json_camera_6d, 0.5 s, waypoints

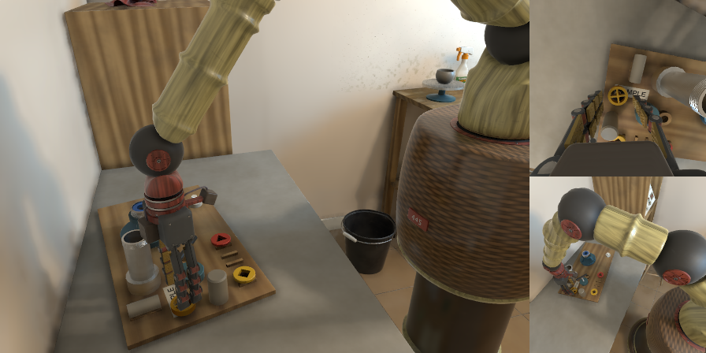R -161 205 729, 2 89 46, -63 -35 69, 61. Base. Camera 1441, -2 -89 -46
{"arm": {"position": [-0.161, 0.205, 0.729], "rotation": [-0.775, 0.308, -0.552, -0.632, -0.345, 0.694], "gripper": 0.061}, "base": [0.000, 0.000, 0.000]}

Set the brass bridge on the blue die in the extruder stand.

{"arm": {"position": [-0.160, 0.231, 0.743], "rotation": [-0.780, 0.303, -0.548, -0.626, -0.348, 0.698], "gripper": 0.061}, "base": [0.000, 0.000, 0.000]}
